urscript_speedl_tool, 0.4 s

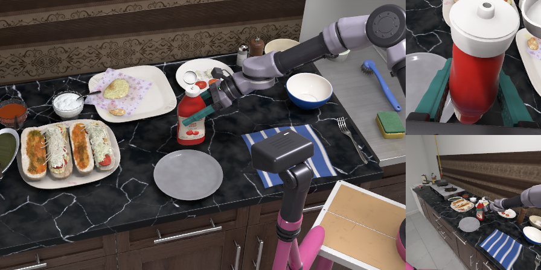R 5 1283 1457, -82 55 -15, -18 0 98, 49. Camera 1425, 3 68 73, 100 -4 0

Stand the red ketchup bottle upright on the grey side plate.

speedl(in_tool([0.017, -0.204, 0.039, 0.00, 0.00, 0.00]), a=5)
rq_move(111)
